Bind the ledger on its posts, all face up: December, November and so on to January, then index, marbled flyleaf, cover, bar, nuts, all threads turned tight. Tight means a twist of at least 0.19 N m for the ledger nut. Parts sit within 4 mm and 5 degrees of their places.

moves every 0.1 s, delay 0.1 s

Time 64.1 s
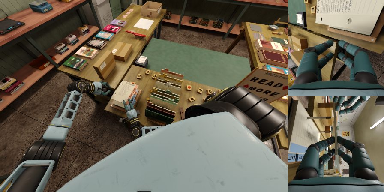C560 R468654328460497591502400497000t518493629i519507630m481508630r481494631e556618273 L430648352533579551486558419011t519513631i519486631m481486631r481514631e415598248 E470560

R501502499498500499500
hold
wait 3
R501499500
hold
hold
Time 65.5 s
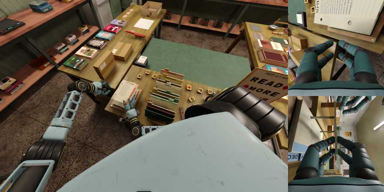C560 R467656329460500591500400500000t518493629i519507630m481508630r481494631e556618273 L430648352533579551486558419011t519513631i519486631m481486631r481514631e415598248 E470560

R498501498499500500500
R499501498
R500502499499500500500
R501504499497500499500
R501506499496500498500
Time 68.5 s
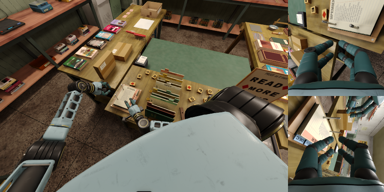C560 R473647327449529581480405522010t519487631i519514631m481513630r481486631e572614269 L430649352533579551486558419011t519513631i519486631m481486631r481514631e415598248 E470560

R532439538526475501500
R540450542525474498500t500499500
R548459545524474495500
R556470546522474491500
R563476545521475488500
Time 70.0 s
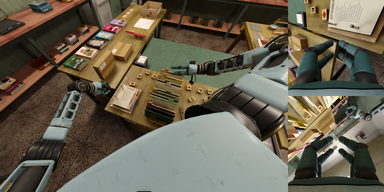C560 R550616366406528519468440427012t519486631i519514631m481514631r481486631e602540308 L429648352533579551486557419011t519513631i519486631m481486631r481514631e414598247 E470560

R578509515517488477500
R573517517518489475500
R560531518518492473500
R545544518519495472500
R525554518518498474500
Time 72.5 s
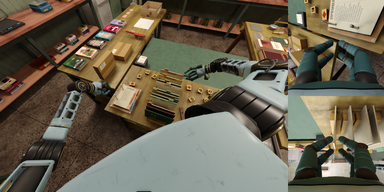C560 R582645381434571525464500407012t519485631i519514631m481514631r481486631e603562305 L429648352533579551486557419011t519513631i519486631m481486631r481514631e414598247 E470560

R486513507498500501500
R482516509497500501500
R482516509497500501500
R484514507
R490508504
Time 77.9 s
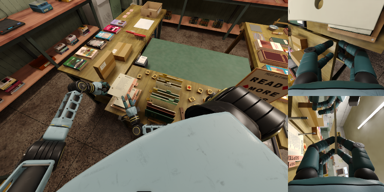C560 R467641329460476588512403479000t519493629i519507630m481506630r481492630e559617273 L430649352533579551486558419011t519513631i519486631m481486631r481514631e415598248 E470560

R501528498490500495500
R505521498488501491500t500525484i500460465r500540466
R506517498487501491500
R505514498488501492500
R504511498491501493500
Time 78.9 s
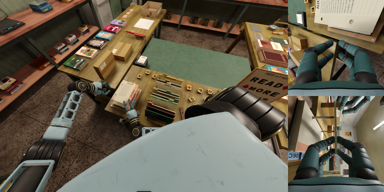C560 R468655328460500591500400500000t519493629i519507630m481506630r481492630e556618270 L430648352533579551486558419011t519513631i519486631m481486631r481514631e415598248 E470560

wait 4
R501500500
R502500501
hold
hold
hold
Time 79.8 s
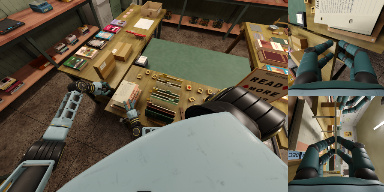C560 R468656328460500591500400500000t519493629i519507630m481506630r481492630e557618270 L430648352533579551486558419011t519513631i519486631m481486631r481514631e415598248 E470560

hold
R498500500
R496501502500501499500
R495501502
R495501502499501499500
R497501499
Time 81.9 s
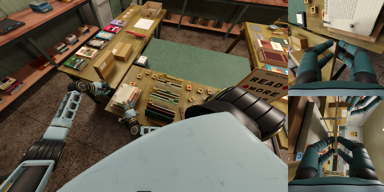C560 R466660329461512591495401511003t519490630i519509631m481509631r481490631e554618268 L430648352533579551486558419011t519513631i519486631m481486631r481514631e415598248 E470560

R500513500483500493500e503500493
R500514499481500492500
R501514498481500492500t500501500
R502512495483500493500
R505508488488500495500
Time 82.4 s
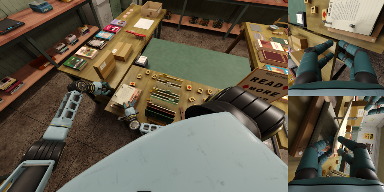C560 R466666329464538585485408535006t519489630i519512631m481510631r481487631e556618265 L430648352533579551486558419011t519513631i519486631m481486631r481514631e415598248 E470560

R509503479
R511495472498498498500
R513488467502496499500
R514478463506490498500t500499500i500502500m500503500
R516472459511485496500t500497501r500499500
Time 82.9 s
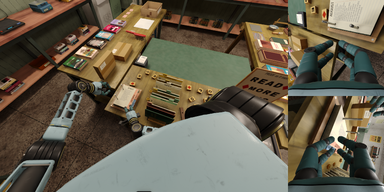C560 R470666319463546581479411541006t519490630i519512631m481511631r481487631e560617260 L430648352533579551486558419011t519513631i519486631m481486631r481514631e415598248 E470560

R519468454515479495500i500502500m500503500
R524467451517476495500t500497501m500502500
R530468450519473495500i500501500r500499500
R535468451519472495500
R540468454520472495500e557461531
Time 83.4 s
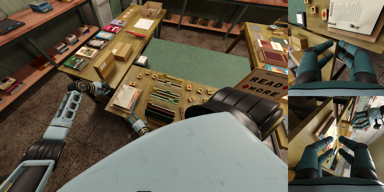C560 R479653300442533574464408513012t519486631i519514631m481514631r481486631e580609259 L430648352533579551486558419011t519513631i519486631m481486631r481514631e415598248 E470560

R544469457519473496500e553456538
R549469464520473495500
R554470470520474493500
R558470478521475491500
R562471484522476489500
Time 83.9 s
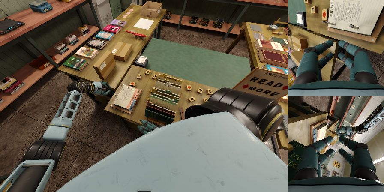C560 R498640284419522554458413473012t519486631i519514631m481514631r481486631e602590274 L429648352533579551486558419011t519513631i519486631m481486631r481514631e414598248 E470560

R564471491523477488500
R566472497523479487500
R566474502522480486500
R566478506522481484500
R563484511522482482500
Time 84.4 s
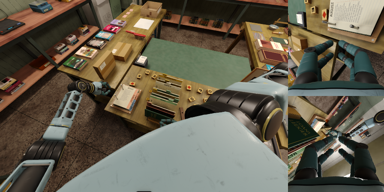C560 R525628281409526533458436436012t519486631i519514631m481514631r481486631e608560298 L429648352533579551486557419011t519513631i519486631m481486631r481514631e414598248 E470560

R558490516521483480500
R552500522520485478500
R545509527518487476500
R536520533517490474500
R528529537515492472500
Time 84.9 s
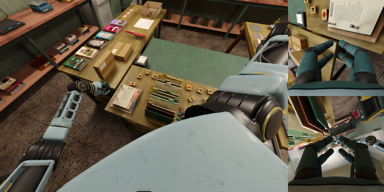C560 R547628289414546522461469413012t519486631i519514631m481514631r481486631e596538314 L429648352533579551486557419011t519513631i519486631m481486631r481514631e414598248 E470560

R519535538514494472500
R512537536511495475500
R503532528508497481500
R497525519505498488500
R496515510
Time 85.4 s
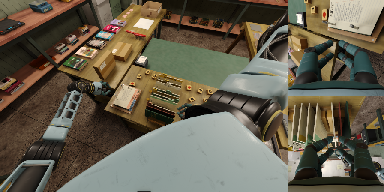C560 R554642304432569525464497407012t519486631i519514631m481514631r481486631e593533315 L429648352533579551486557419011t519513631i519486631m481486631r481514631e414598247 E470560

R497507503
hold
hold
hold
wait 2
R499499498
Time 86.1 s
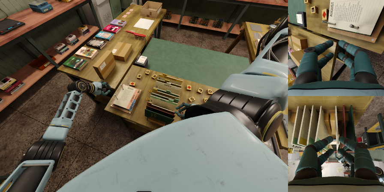C560 R553645306434571526464500407012t519486631i519514631m481514631r481486631e595534315 L429648352533579551486557419011t519513631i519486631m481486631r481514631e414598247 E470560

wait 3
R495504500
R490509502
R484514504
R482516505
R482516505
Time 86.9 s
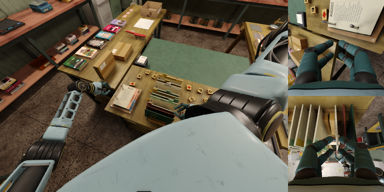C560 R550648306434570526464500407012t519486631i519514631m481514631r481486631e597536314 L429648352533579551486557419011t519513631i519486631m481486631r481514631e414598248 E470560

R485513504
R490508502
hold
hold
hold
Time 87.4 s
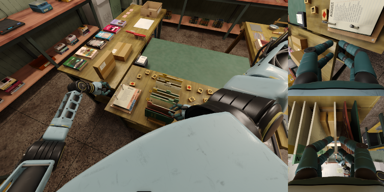C560 R545653308434570526464500407012t519486631i519514631m481514631r481486631e600542311 L429648352533579551486557419011t519513631i519486631m481486631r481514631e414598248 E470560

hold
Rt500505500i500495500m500495500r500504500
hold
Rt500505500i500495500m500495500r500504500
Rt500505500i500495500m500495500r500504500
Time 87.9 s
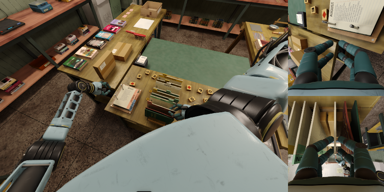C560 R545653308434571526464500407006t519489631i519511631m481511631r481488631e600542311 L429648352533579551486557419011t519513631i519486631m481486631r481514631e414598248 E470560

Rt500505500i500495500m500495500r500504500
Rt500501500i500499500m500499500r500501500
Rt500511494i500482490m500483491r500517491
Rt500522486i500466476m500468477r500532478
R500498498t500529479i500458464m500459465r500541466
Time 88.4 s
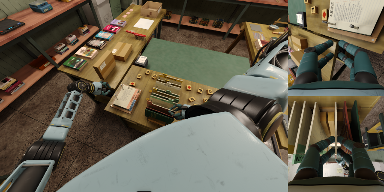C560 R545653308434571526464500407000t519492631i519509631m481508631r481491631e600542311 L429648352533579551486557419011t519513631i519486631m481486631r481514631e414598248 E470560

R506492496m500461466r500539467
R514484492t500527481r500539468
R526472488
R536461484
R545451480e468461518
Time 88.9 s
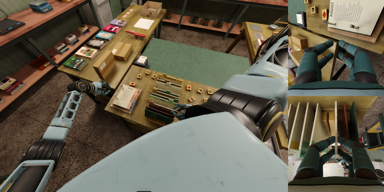C560 R549649307434571526464500407000t519494630i519507631m481506630r481493630e597537313 L429648352533579551486557419011t519513631i519486631m481486631r481514631e414598247 E470560

R550444478
R552441477
R553440477
R554440477e481485506
R553441477e488492504
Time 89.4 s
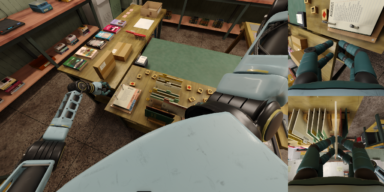C560 R570627299435571526464500407000t519494630i519508631m481506630r481493630e585523319 L429648352533579551486557419011t519513631i519486631m481486631r481514631e414598247 E470560

R546445478499502505500e497499502
R534452482497503510500e506504498
R507473490495506518500e513510496
R480495499493509525500
R458513506491511530500
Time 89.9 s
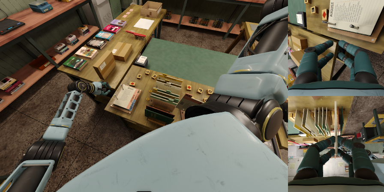C560 R586605292429566526461495408000t519494630i519508631m481506630r481493630e583522319 L429648352533579551486557419011t519513631i519486631m481486631r481514631e414598248 E470560

R446521510491511532500
R439523511491512532500
R433522512490513531500
R428520512490514530500
R424518512489515529500
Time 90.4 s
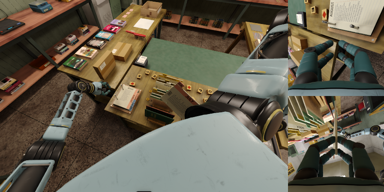C560 R564612296412534533456464418000t519494630i519508631m481506630r481493630e593531315 L429648352533579551486557419011t519513631i519486631m481486631r481514631e414598247 E470560

R421516512489516529500
R419514513489516528500
R418512513489516527500
R417511513489516526500
R417511513488516525500
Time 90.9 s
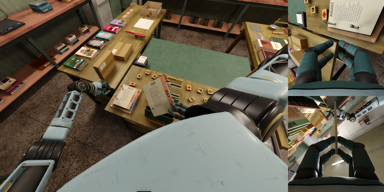C560 R532619302414502551461435435000t519494630i519508631m481506630r481493630e605553304 L429648352533579551486557419011t519513631i519486631m481486631r481514631e414598248 E470560

R417511513488516525500
R417512515488516525500t500526483
R418514516487516526500
R419517520487515526500
R422521524486514527500
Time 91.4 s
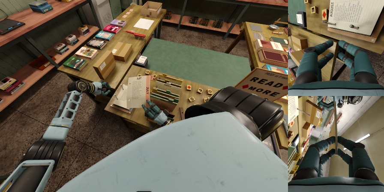C560 R498624310432481571477413455000t519494630i519507631m481506630r481493630e598592284 L429648352533579551486557419011t519513631i519486631m481486631r481514631e414598248 E470560

R431528532485513527500
R441536537485511527500
R454546536487508522500
R465552530490505516500
R479546518490503507500
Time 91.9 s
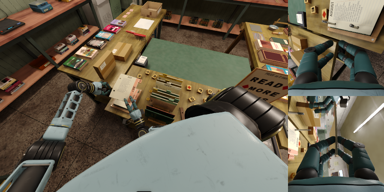C560 R472636324456474586507404474000t519494630i519507631m481506630r481493630e565616275 L430648352533579551486558419011t519513631i519486631m481486631r481514631e415598248 E470560

R491535508489502499500
R500525501487501493500e500500497
R504520498487501491500
R505517498487501491500
R504514498489501492500
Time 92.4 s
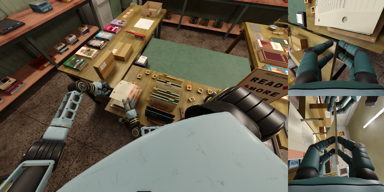C560 R467651328460487590508401489000t519494630i519507631m481506630r481493630e554618274 L430648352533579551486558419011t519513631i519486631m481486631r481514631e415598248 E470560

R503509499492500494500
R502505499
R501501499498500499500
hold
hold
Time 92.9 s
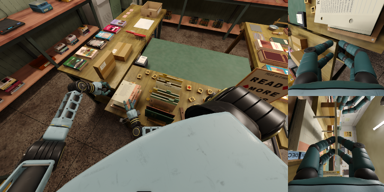C560 R468656328459500591500400500000t519494630i519507631m481506630r481493630e557618272 L430648352533579551486558419011t519513631i519486631m481486631r481514631e415598248 E470560

hold
hold
R501500499
Ri500459464
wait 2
R498500501
R496500502500501500500
R495501503
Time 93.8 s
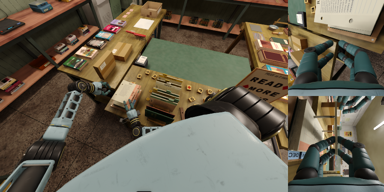C560 R468656328460500592500400500000t519494630i519507631m481506630r481493630e556618272 L430648352533579551486558419011t519513631i519486631m481486631r481514631e415598248 E470560

R495501502499501499500
R496501500
R498501498
R499501498499500500500
R500502498
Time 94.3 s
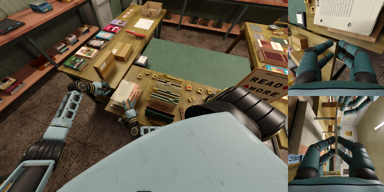C560 R466656329461501592499400501000t519494630i519507631m481506630r481493630e554618272 L430648352533579551486558419011t519513631i519486631m481486631r481514631e415598248 E470560

R501504499497500499500
R501506499496500498500
R501505500
hold
hold
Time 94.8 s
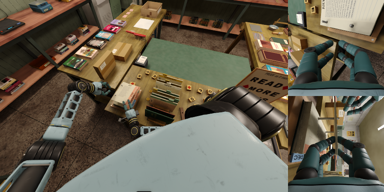C560 R466659329461505592497400505000t519494630i519507631m481506630r481493630e554618271 L430648352533579551486558419011t519513631i519486631m481486631r481514631e415598248 E470560

hold
R501500499499500500500t500520488i500466475m500468477r500531478
R501501499497500499500t500507497i500487494m500488494r500512494
R501504499494500498500t500499500i500501500m500501500r500499500
R500506499492500496500t500497500i500503500m500503500r500497500
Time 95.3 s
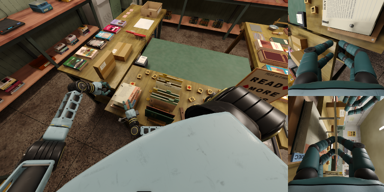C560 R466659329461508592497400507000t519493630i519508631m481507631r481492630e554618271 L430648352533579551486558419011t519513631i519486631m481486631r481514631e415598248 E470560

R501508499489500495500t500496500i500505500m500504500r500496500
R500509499485500494500
R500511499482500493500e504500494
R500512499480500492500
R501512497481500492500
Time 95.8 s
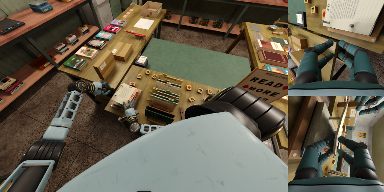C560 R466663329462528588489404526008t519489630i519513631m481511631r481488630e556618268 L430648352533579551486558419011t519513631i519486631m481486631r481514631e415598248 E470560

R503510493484500493500
R507506485489500495500
R510500478495499498500
R512488476500498500500r500501500
R512473479505495501500
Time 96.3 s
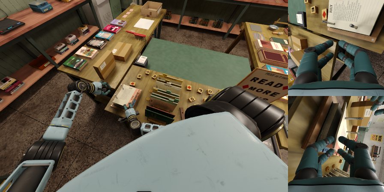C560 R468667324465547581481411543009t519488630i519513631m481512631r481487630e558618264 L430648352533579551486558419011t519513631i519486631m481486631r481514631e415598248 E470560

R514457486511490502500t500499500m500502500r500499500
R516444494517485502500t500498500i500501500
R520438499522480503500m500502500
R523436501524477502500
R528440501525476501500t500499500m500501500r500499500
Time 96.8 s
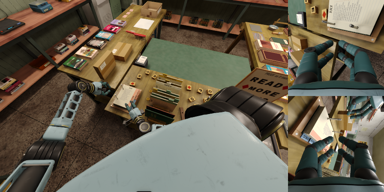C560 R474647320449530580478405521011t519487630i519514631m481513631r481487630e574613266 L430648352533579551486558419011t519513631i519486631m481486631r481514631e415598248 E470560

R532446501526476500500t500499501r500499501
R537455500526476498500
R541464500525476495500
R547474500525476492500
R553483500524477489500
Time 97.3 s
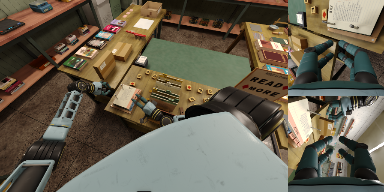C560 R488627320424507564474406480013t519486631i519514631m481514631r481486631e598594282 L430648352533579551486558419011t519513631i519486631m481486631r481514631e414598248 E470560

R559488500524478486500
R565489499523479484500
R570489497522480481500
R574488495521482480500e476408545
R577488494520485478500e469419534
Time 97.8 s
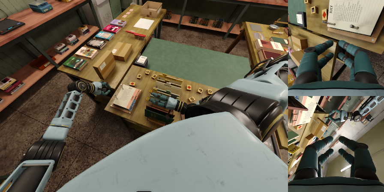C560 R514622319409510540467425443013t519486631i519514631m481514631r481486631e605556304 L429648352533579551486557419011t519513631i519486631m481486631r481514631e414598248 E470560

R579489494520487477500e467432524
R580491495519489475500
R578495495518489474500
R571503498517489473500
R562512501516489472500
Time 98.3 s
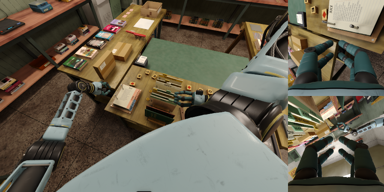C560 R547619317410533529458457420013t519486631i519514631m481514631r481486631e592528315 L429648352533579551486558419011t519513631i519486631m481486631r481514631e414598247 E470560

R547526506515489470500
R532538511513490470500e497500503
R516548515511491471500e503508502
R503552516509493474500e507514501
R495544514506495481500
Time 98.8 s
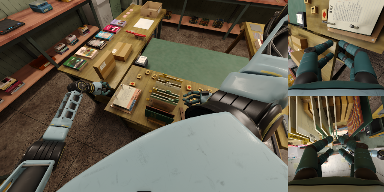C560 R563634321426562525461491408013t519486631i519514631m481514631r481486631e589525316 L429648352533579551486557419011t519513631i519486631m481486631r481514631e414598248 E470560

R491532509504497488500
R493517505
hold
hold
R499499499
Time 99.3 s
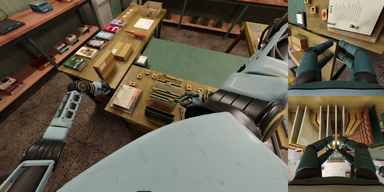C560 R561645324434570526464500407013t519486631i519514631m481514631r481486631e593530315 L429648352533579551486557419011t519513631i519486631m481486631r481514631e414598247 E470560

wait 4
R499499498
hold
hold
R499500498
hold
hold
hold
R496503500
R491508502
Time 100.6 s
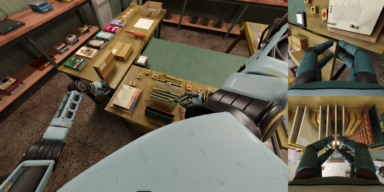C560 R560645324434570526464500407013t519486631i519514631m481514631r481486631e593530315 L429648352533579551486557419011t519513631i519486631m481486631r481514631e414598247 E470560

R486514504
R483517506500500499500
R484517505
R487514504
R491508502
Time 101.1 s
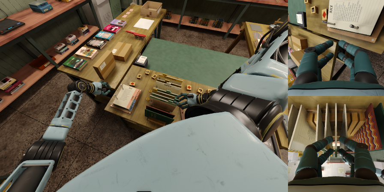C560 R555651326434571526464500407013t519486631i519514631m481514631r481486631e596535314 L429648352533579551486557419011t519513631i519486631m481486631r481514631e414598247 E470560

hold
hold
hold
hold
Rt500506500i500495500m500496500r500506500
